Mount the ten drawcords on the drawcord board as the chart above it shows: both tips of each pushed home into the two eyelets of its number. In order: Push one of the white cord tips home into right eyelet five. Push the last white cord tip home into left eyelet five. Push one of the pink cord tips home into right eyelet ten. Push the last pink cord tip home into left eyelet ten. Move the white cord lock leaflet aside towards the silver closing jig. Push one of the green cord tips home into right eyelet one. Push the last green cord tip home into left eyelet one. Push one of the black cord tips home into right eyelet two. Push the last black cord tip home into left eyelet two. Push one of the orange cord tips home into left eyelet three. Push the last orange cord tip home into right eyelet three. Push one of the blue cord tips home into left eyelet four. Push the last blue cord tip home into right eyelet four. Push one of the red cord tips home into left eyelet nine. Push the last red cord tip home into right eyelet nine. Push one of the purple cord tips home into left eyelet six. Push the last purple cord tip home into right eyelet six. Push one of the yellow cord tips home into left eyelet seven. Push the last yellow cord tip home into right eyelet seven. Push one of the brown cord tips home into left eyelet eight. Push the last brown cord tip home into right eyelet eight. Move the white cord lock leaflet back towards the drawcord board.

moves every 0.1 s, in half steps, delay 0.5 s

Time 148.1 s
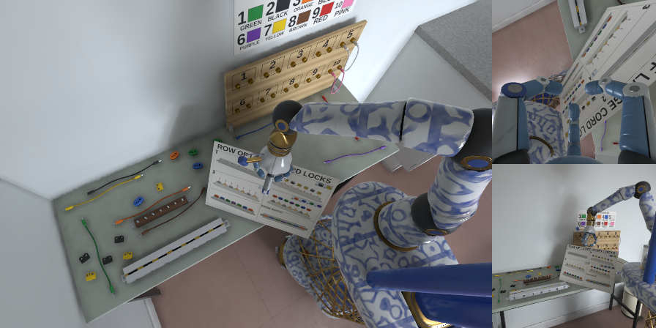C566 R523683312493597475528526592037t500473633i523513633m478513632e597589298

B457512499
B458512499
B463510500
B472508500
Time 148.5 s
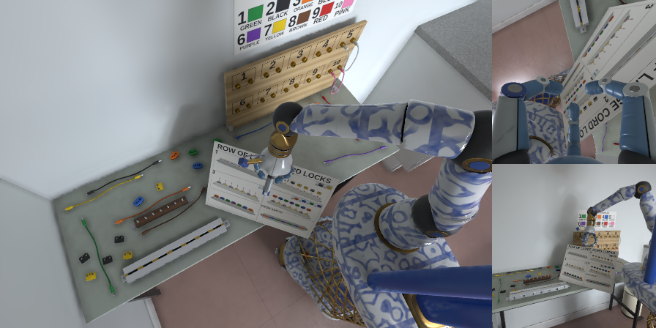C566 R524683307493597475528526592037t500473633i523513633m478513632e597589291

B485504500
B495503500
B497505500
B494510500
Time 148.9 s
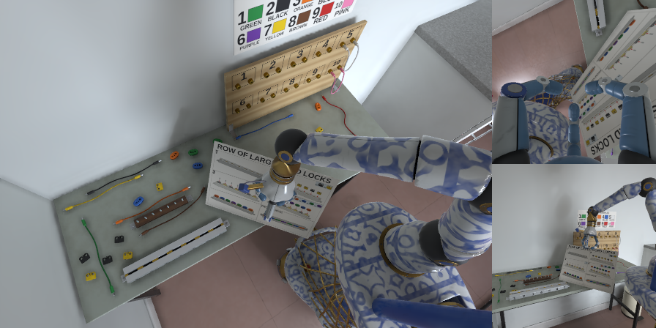C566 R524682289493597475528526592037t500473633i523513633m478513632e597589273

B491515500
B490520500
B488524500
B485527500
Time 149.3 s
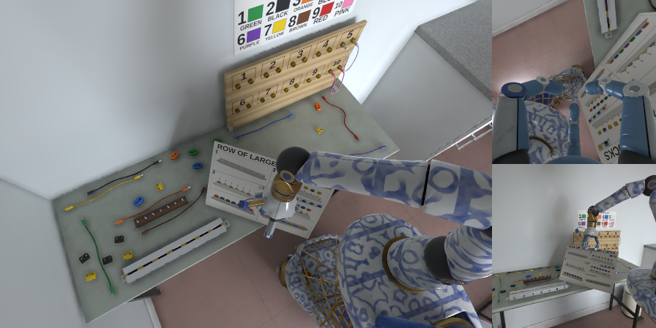C566 R524683284493597475528526592037t500473633i523513633m478513632e597589269

B483530500
B482533500
B481535500
B480536499
